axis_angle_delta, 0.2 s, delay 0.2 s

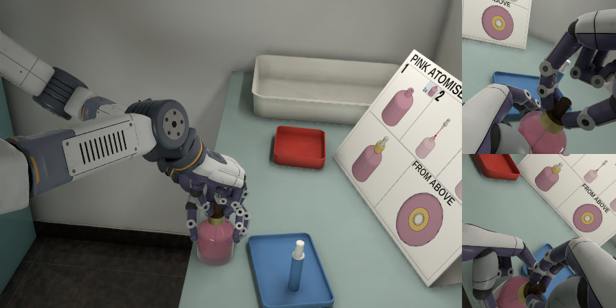R 664 15 904, 0 0 -100, 85 52 0, 14, tips 16 34 122, 23 62 123, 6 64 124, -10 40 59, -21 40 54. L 664 15 848, 12 -87 -47, -99 -13 0, 58, tips 15 -11 125, 23 -83 126, 6 -85 125, -10 -43 56, -22 -42 51. Camera 729 -658 1449, -6 84 -54, 100 9 4

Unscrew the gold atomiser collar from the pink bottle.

right position: 0.1 -0.1 -1.2; rotation: 0.00 0.02 -1.00 38.9; gripper: 3.9; thumb: -0.1 -1.8 0.3; index: 0.1 1.0 0.2; middle: 0.0 0.8 0.2; ring: 0.0 0.0 0.6; little: 0.0 -0.1 0.4
left position: 0.1 0.0 -0.1; rotation: -0.27 0.72 0.64 0.1; gripper: 4.3; thumb: 0.3 -2.4 -0.3; index: 0.0 1.4 -0.1; middle: -0.1 1.4 -0.3; ring: 0.0 0.0 0.0; little: 0.1 0.1 0.0
